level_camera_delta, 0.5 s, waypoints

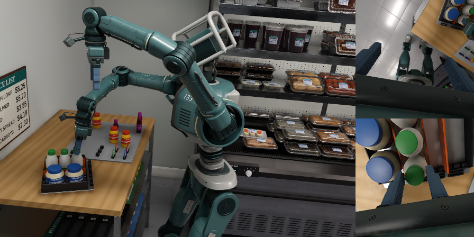R -386 712 1439, -18 98 -6, -27 1 96, 38. L -254 330 1192, 0 100 0, -28 0 96, 110. Base. Camera 850, 3 35 94, 100 -7 0

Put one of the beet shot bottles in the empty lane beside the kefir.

R499475505 L500500500 B500500500
